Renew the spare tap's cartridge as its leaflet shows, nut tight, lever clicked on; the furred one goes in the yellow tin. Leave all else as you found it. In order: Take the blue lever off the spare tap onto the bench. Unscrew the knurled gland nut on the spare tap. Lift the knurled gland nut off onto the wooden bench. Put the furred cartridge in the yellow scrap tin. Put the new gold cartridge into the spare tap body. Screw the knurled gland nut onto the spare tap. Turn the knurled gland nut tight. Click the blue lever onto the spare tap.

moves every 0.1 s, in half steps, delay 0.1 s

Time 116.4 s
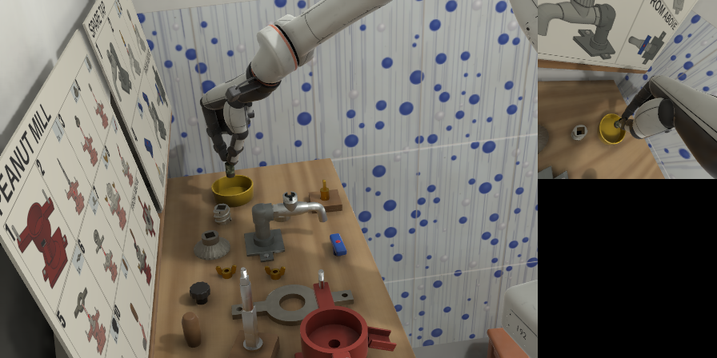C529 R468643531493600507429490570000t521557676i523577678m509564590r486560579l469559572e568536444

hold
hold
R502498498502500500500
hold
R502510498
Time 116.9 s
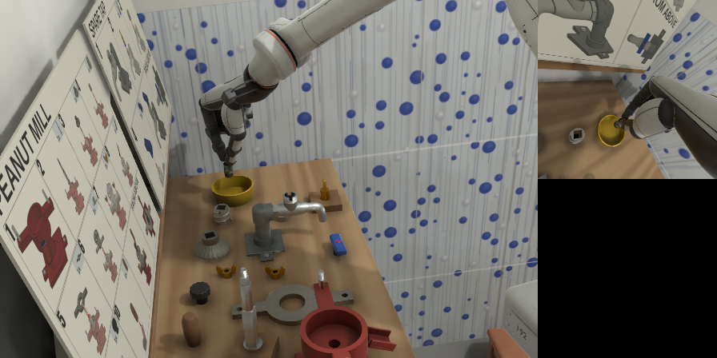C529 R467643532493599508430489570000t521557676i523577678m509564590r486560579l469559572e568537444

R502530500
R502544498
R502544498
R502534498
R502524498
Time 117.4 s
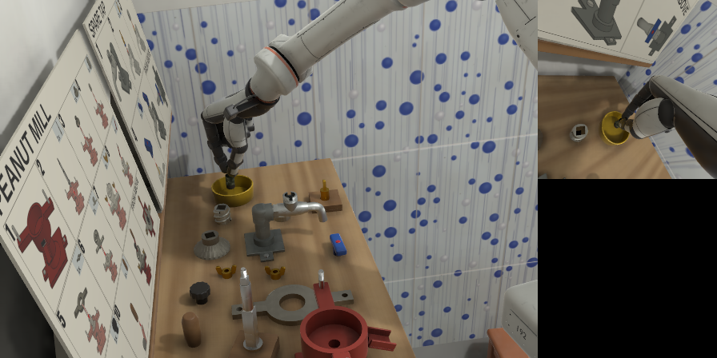C529 R467651532493599508430489570000t521557676i523577678m509564590r486560579l469559572e565539446

R502514498
Rt507538482r499501500
hold
hold
Rt504525490i505475489
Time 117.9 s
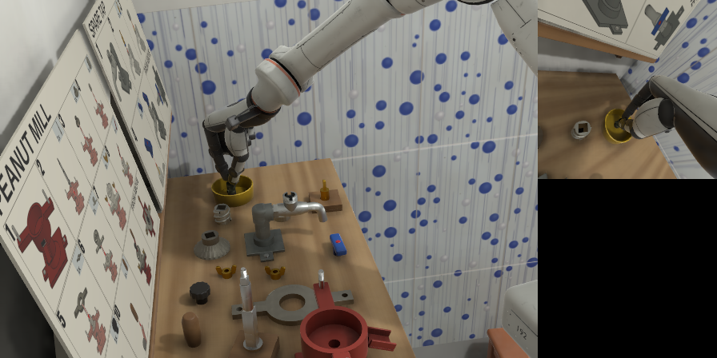C529 R468655532492599509430489570000t521557676i523577678m509564590r485561579l469559572e564541447

Rt501506498i501494498
Rt500499500i500501500r501500500
Rt500499500i499501500
Rt500498500i500501500
R500498498t500498500i499502500r499500500
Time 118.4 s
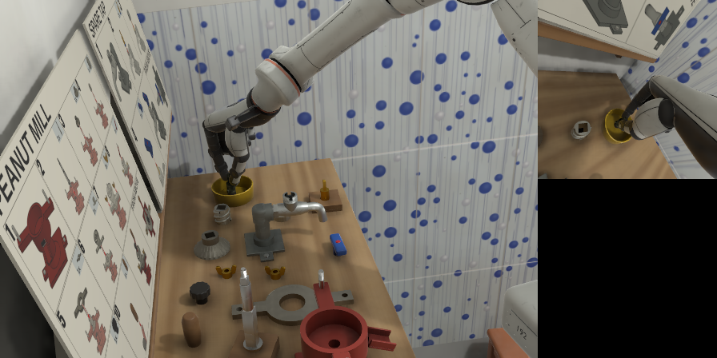C529 R468655532492599508430489570000t521554677i523579679m509564590r486561580l469559572e564541447

Rt500493499i499507499m500500503r499499502l500499502
Rt500492500i498507499m500501506r500498506l501497507
Rt500495500i499505500m500499507r500498505l500498505
Rm500498510r500498508l501497505
Rm500497507r500499507l501498504
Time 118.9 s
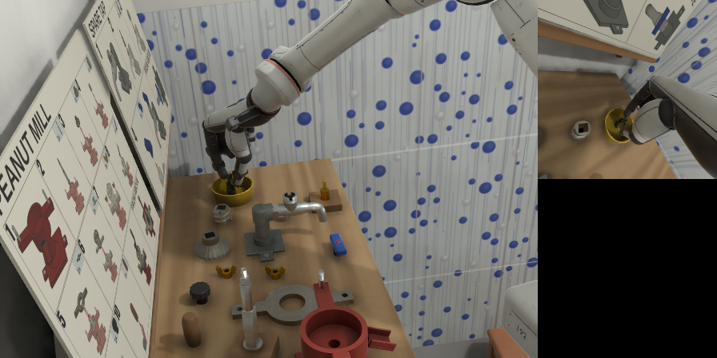C529 R467655532492599508430489570007t521547676i522587678m509563596r486559585l469557577e564541447

Ri500499500m499498505r500499507l501498504
R502496498m499500503r500500503l501500502
Rm500501503r500500502l501500502
R502490498m500501502
R500474498l500501502
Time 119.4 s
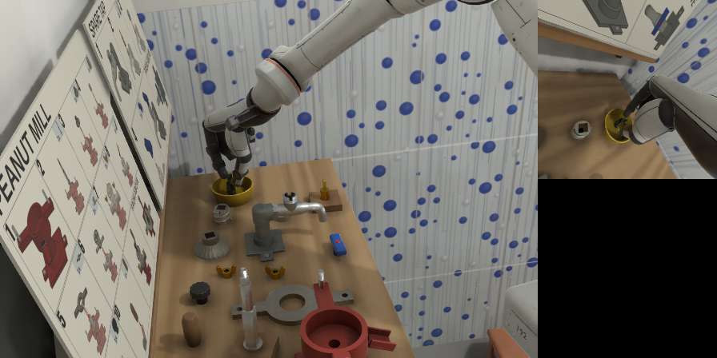C529 R468655532492599508430489570006t521547676i522586678m509562605r486557593l470555583e564540447

R505454497500502500500
R520444492500510500500
R537452488500518500500
R547472481500522500500
R551492480500524500500
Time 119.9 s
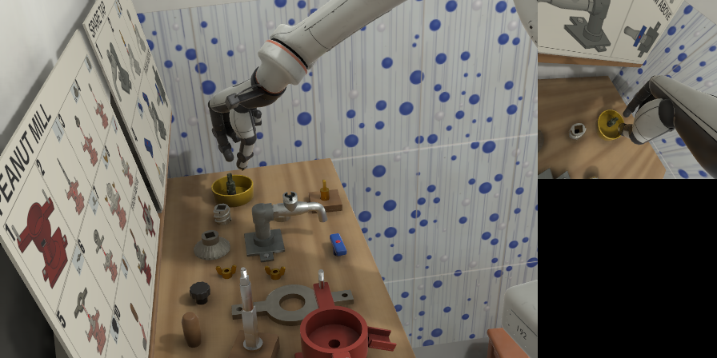C529 R473644531492599509437488576006t521547676i522586678m509562605r486557594l470556584e569535442

R551500480498526498500
R560502476498530498500
R576500471500536498500
R587500467500542498500
R591500466500546498500
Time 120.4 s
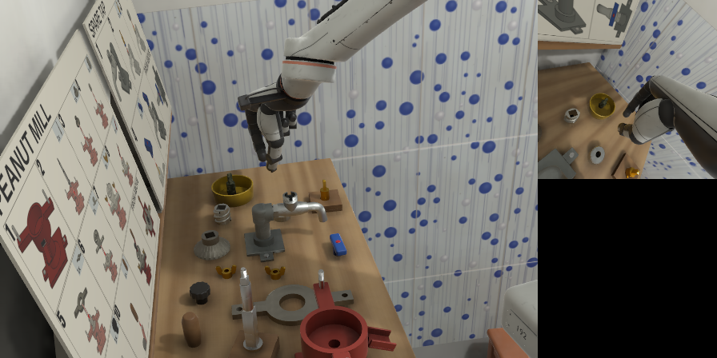C529 R492643524495599511465488593006t521547676i522586678m509562605r486557594l470556584e578526432

R593502465498546498500
R591502466499544496500
R584502471499542496500
R566502477499532496500
R542502484499520496500
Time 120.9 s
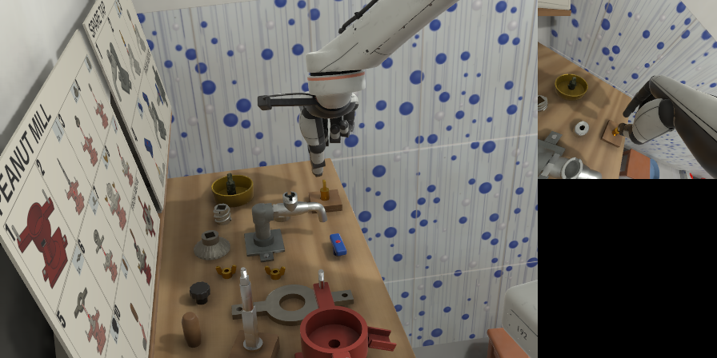C529 R513643517498599513500487599006t521547676i522586678m509562605r486557594l470556584e585522426

hold
R505502497
hold
hold
hold
hold
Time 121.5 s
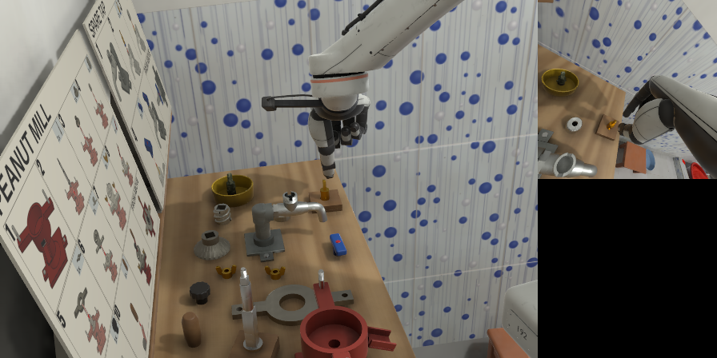C529 R517644516501599512506488599006t521547676i522586678m509562605r486557594l470556584e586522424

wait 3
R500470498500496500500
R500444500500490502500
R502434502500468502500
R503448503498448500500
R503464503500450500500
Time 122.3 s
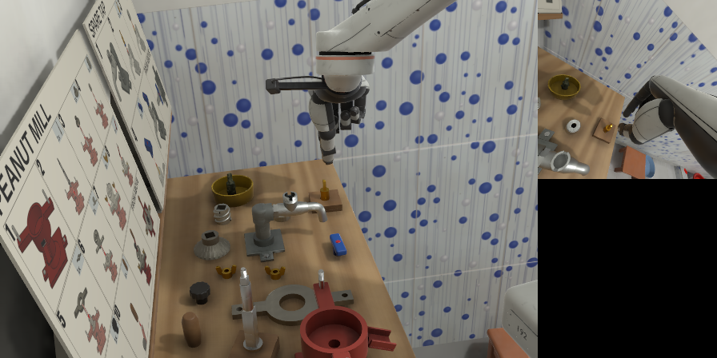C529 R517633516499599512489488599006t521547676i522586678m509562605r486557594l470556584e595519419

R502480502500458502500
R500488502500464502500
R502488502500466502500
R502492502500474502500
R502492502500480502500
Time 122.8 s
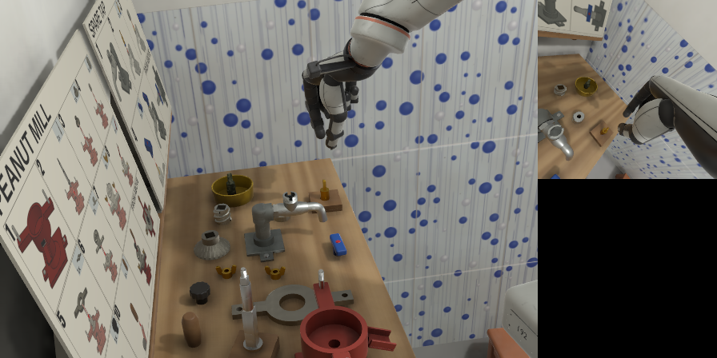C529 R517628517495599510454489588006t521547676i522586678m509562605r486557594l470556584e601518416

R502494500500482500500
R502494500500482500500
R500494500500482502500
R500494502500482502500
R502492502500480500500
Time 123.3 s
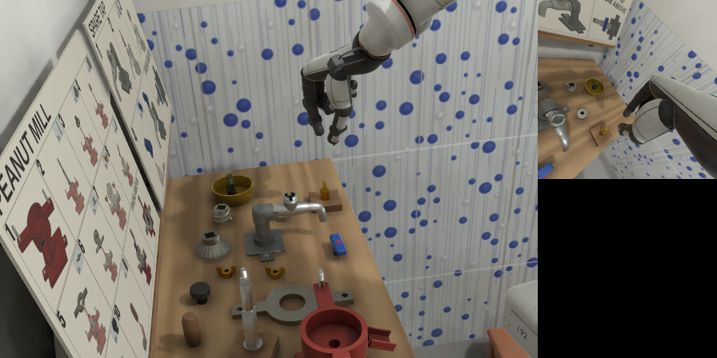C529 R517627518493599509441489580006t521547676i522586678m509562605r486557594l470556584e601518417

R500492500500478500500
R500492500500478502500
R500492502500476502500
R500492502500476500500
R500492502500476500500
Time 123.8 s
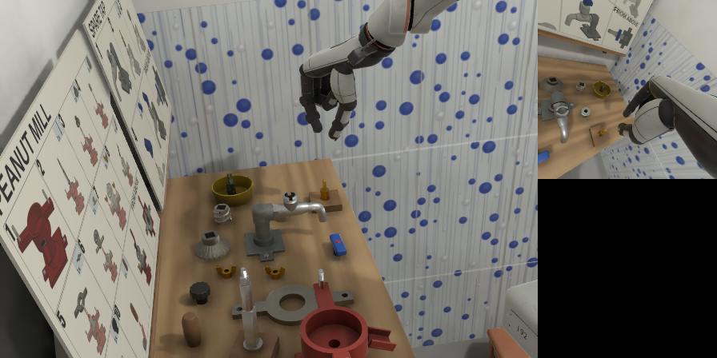C529 R517625518492599508426489566006t521547676i522586678m509562605r486557594l470556584e601518418

R500494502500472500500
R500494502498460502500
R501496504498450502500
R501518506500446502500
R501548506500444500500
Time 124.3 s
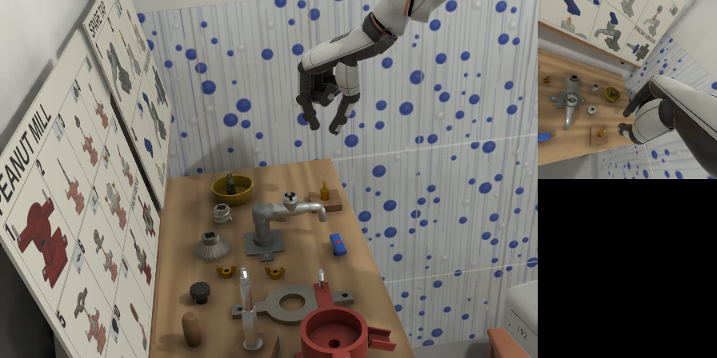C529 R517624519490599504406489533006t521547676i522586678m509562605r486557594l470556584e598521429

R500572502498460500500
R502580500498480502500
R501570496
R503546497
R503522497
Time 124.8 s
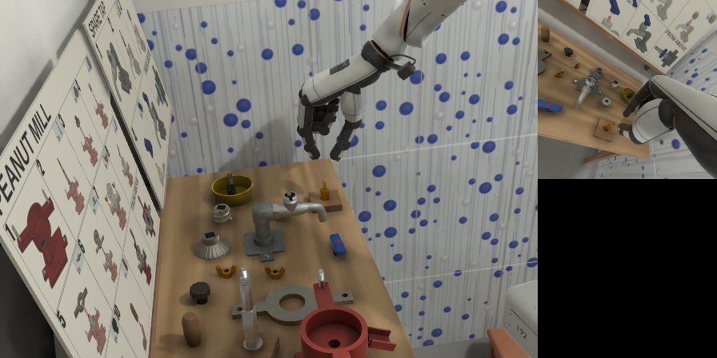C529 R517641520489599501401489508006t521547676i522586678m509562605r486557594l470556584e593526442

hold
hold
hold
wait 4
R493514492500498498500
R489530485500496498500
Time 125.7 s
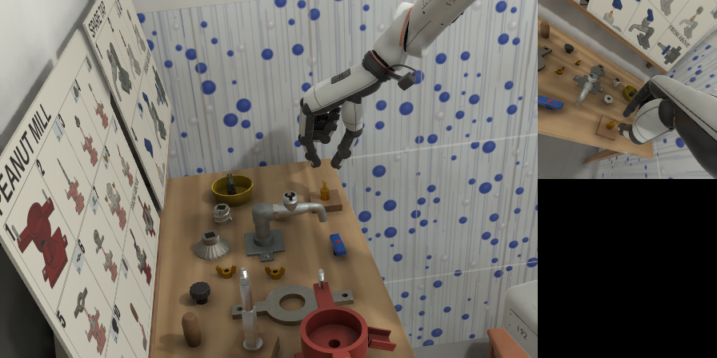C529 R517644520489599501401489509006t521547676i522586678m509562605r486557594l470556584e593526443

R490538488500496500500
R495532493
R499528496
R501524496
R500514498500500500500
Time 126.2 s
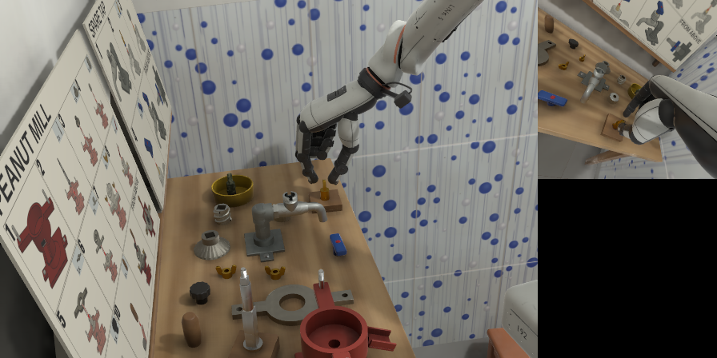C529 R515653518489599501401489506006t521547676i522586678m509562605r486557594l470556584e590529447

hold
hold
hold
Rt500504500i500495500
hold
Rt500504500i500495500
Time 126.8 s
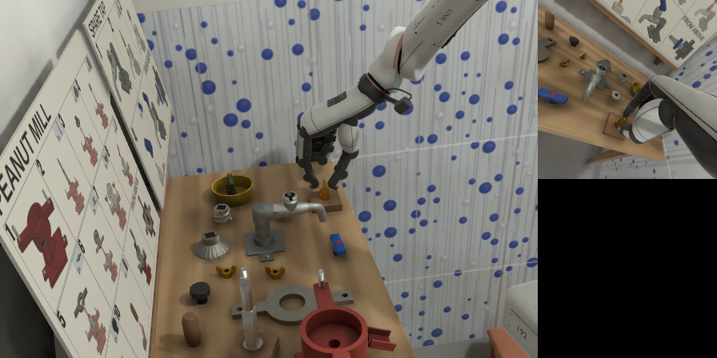C529 R515655518489599501401489506003t521549676i522583678m509562605r486557594l470556584e590529448

Rt500504500i501495500
Ri501495500
Rt500504500i501494500
Rt501500500i500498499
Rt501514495i502486494m500500498r500500498l500500499
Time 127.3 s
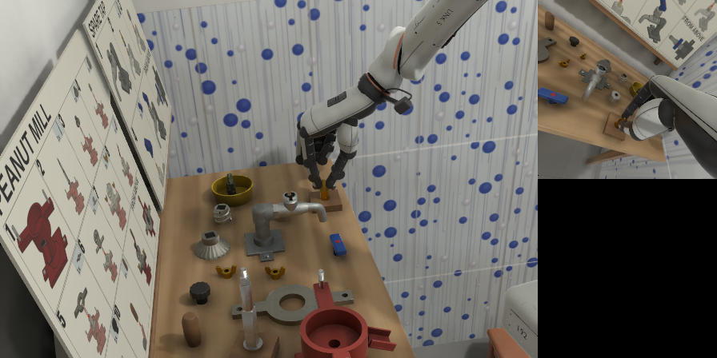C529 R515655518489599501401489506000t521553677i523577679m509562605r486557594l470556584e590529448

Rt503528488i505473487m500500495r500500496l501500496
Rt504538483i507464482r500500496l501501496
R500488498m500500495r500500496l501501496
R500472498i507464482m500500496r500500496l501501497
R499450494m500500496r500500496l501501497
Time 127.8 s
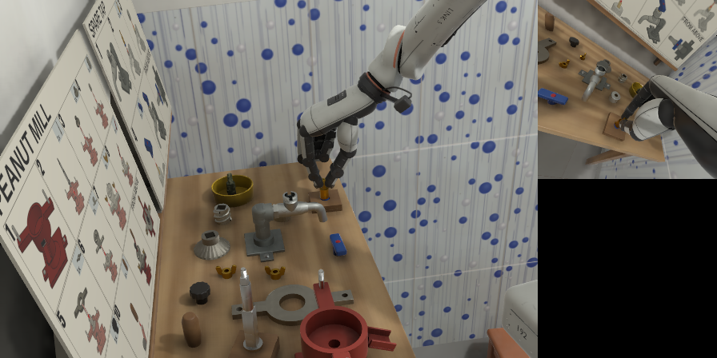C529 R515653518489599500401489507000t521555676i524575678m509562599r486557588l470557579e590529447

R495432487t505536484m500500496r500501496l500501497
R482428470500498500500m500500496r499501496l500501497
R470436449500496500500m500500496r499501496l500501497
R461446432500494498500m500500496r499501496l500501497
R457454425
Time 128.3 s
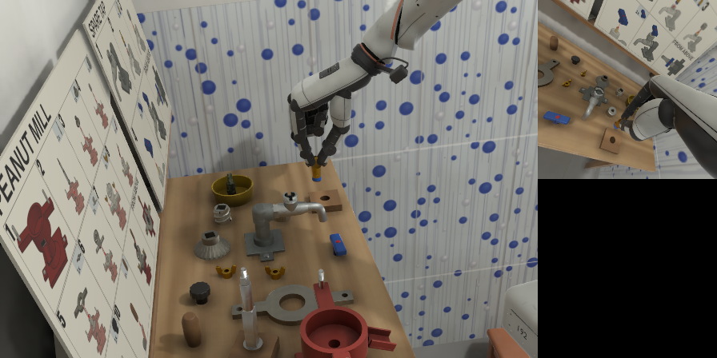C529 R511637510489599501401489505000t521555676i524575678m509562592r486558582l470558574e593524436

R454458421498496500500t506536484m500501497r500502498
R455460423498494502500
R462474437
R475496456
R487510475498498500500
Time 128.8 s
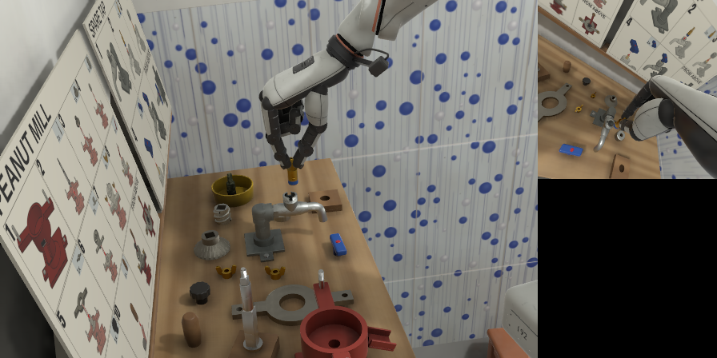C529 R499628491490599501401490501000t521555676i524575678m509563589r486560580l469559573e596520424

hold
hold
hold
R500498498
R500502498500500502500
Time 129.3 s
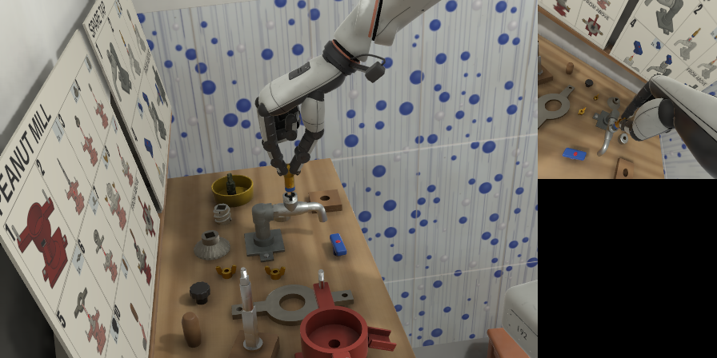C529 R498629489490599500401490501000t521555676i524575678m509563589r486560580l469559573e595520423

R500508500
R500512502502500502500
R500512502
R500512500
R500512498
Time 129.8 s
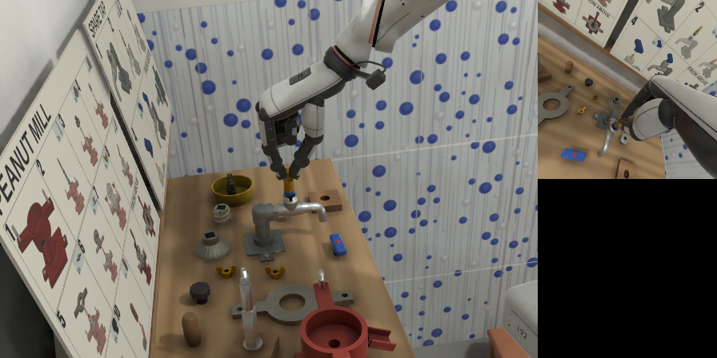C529 R498632489488599500401488500000t521555676i524575678m509563589r486560580l469559573e595520424

R500508498
hold
hold
hold
R500504498
R500510498
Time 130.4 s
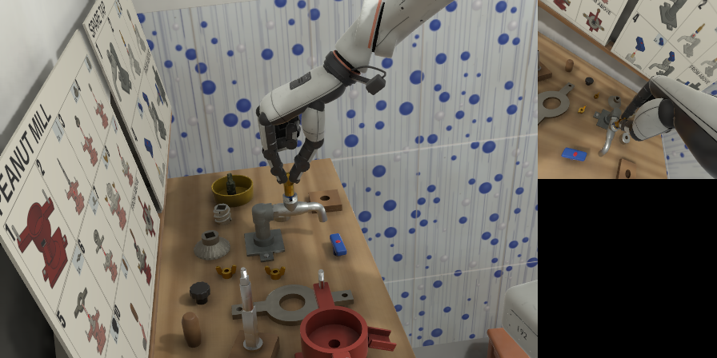C529 R498633489488599500401488500000t521555676i524575678m509563589r486560580l469559573e594520425

R500516498
R500514498
hold
R502502500
hold
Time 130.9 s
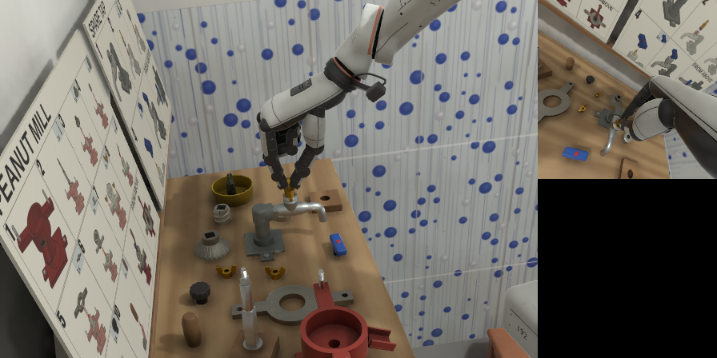C529 R498636489488599500401488500000t521555676i524575678m509563589r486560580l469559573e593521426

hold
R500502498t505530488i505471486m500501500r499501499l500501500
Rt504523491i502488495m500499504
Rt502497501i500514503m499498533r500500502
Rt500465505i504545504m497529573l501499502
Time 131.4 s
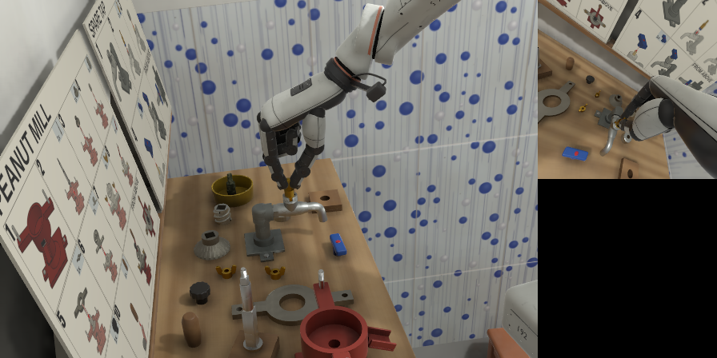C529 R498636489488599500401488500000t521555676i524576678m509564590r485561579l469560572e593521426

Rt497442503i505562500m499575578r500499507l502496505
Rt499445499i507546498m501575548r500497511l501498507
Rt501466496i506524496m503547512l501498509
Rt502483497i504510498m502521500r500499506
Rt501490497i502507498m500513500r500500503l501499504
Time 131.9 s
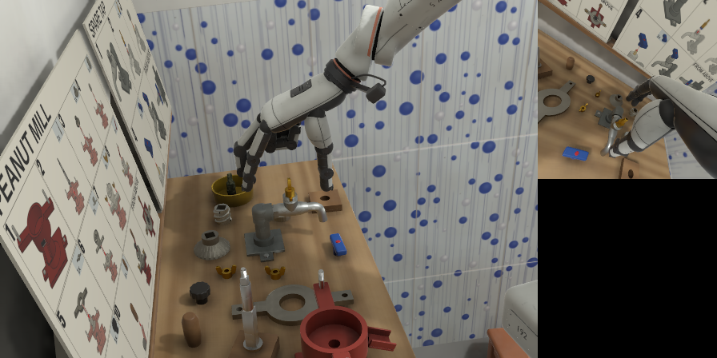C529 R498637489488599500401488500123t521494678i531640679m509636678r486557591l470557581e593521426

Ri501505499
Rt500498499m500503500l500500501
hold
Rt499506502i500495501m500497500
R500490498t499511502i500489501m500492500
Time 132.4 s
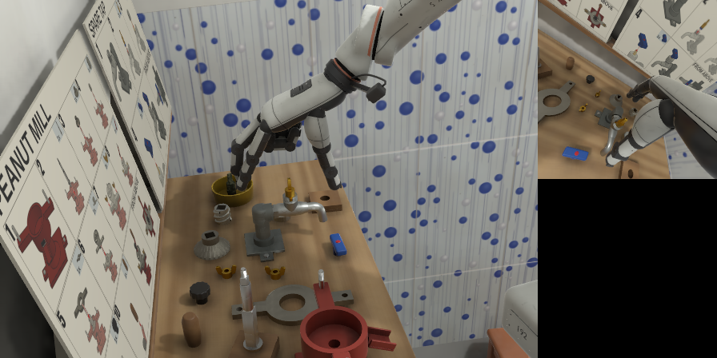C529 R498636489488599500401488500136t522484675i534648677m509649678r486557594l470556585e593521426

R500478500t500514501i500487500m500487500
R500468500i500489500m500488500
R502466500498500500500i500489500m500488500
R500474510498504498500t500501498i500488500m500488500
R497490524499510496500t500502498i500489500m500488500
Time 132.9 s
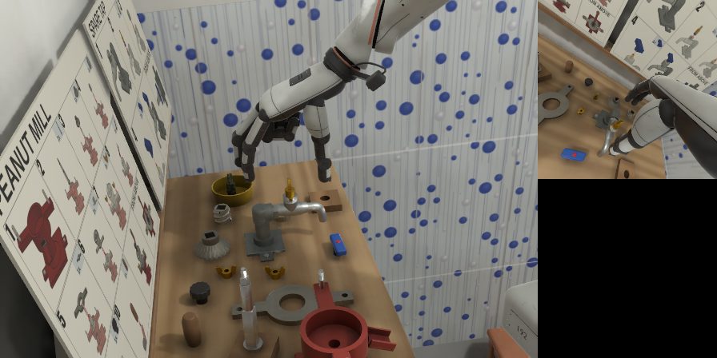C529 R498631489488599500401488500109t522501678i533630678m509633678r486557594l470556585e595520424

R493514531499512494500t500509500i500489500m500488500
R494536536499514494500t500512500i500488500m500488500
R494544540501516494500t500512500i500488500m500488500
R494544540501516494500t500511500i500488500m500488500
R494542540501514494500t500511500i500495500m500488500
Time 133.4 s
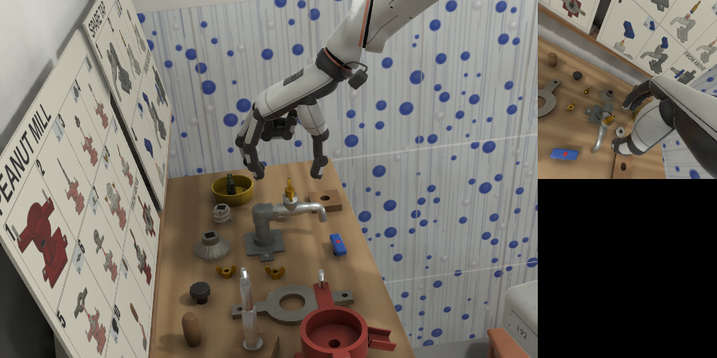C529 R497636498494600500401494512078t522512677i533610678m509613678r486557594l470556585e590522430

R494544538501514494500t500511500i500495500m500495500
R495538534501514494500t500511500i500496500m500496500
R496534530501512496500t500499500i500499500m500499500
R497524522502510498500t500507499i500495499m500494499r500500498l500500498
R499516514502508498500t500501500i500499500m500499500r500499500l501500500
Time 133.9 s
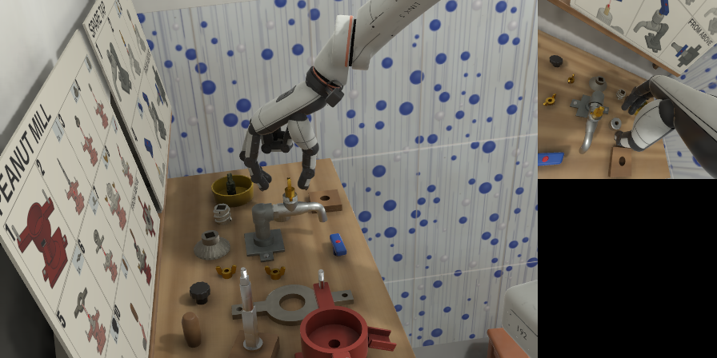C529 R495647508500600499403500525053t522527677i533601678m509601678r486557594l470556585e583527438

R498506508t500505500r500500501
Rt500507500i500498500m500498500r500501500l501500500
Rt501519496i499491498m500492497r500501496l500500497
Rt500501500i501500500m500501500r499500500l499500500
Ri501505501r500500501l500500501
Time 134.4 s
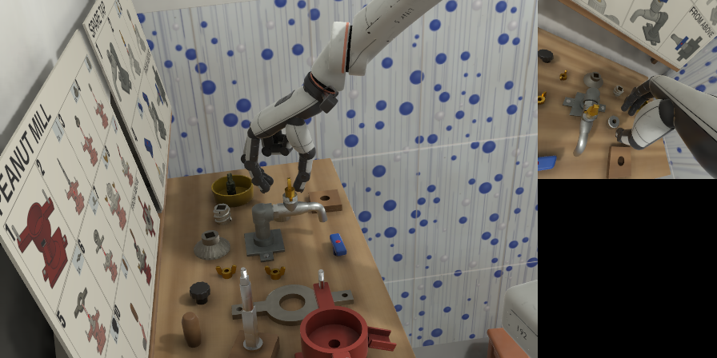C529 R495650511500600500404500528037t522538676i533596677m509596677r486558592l470556583e582528440

Rr500500502
Ri500502500
hold
hold
R496516491
R493536484
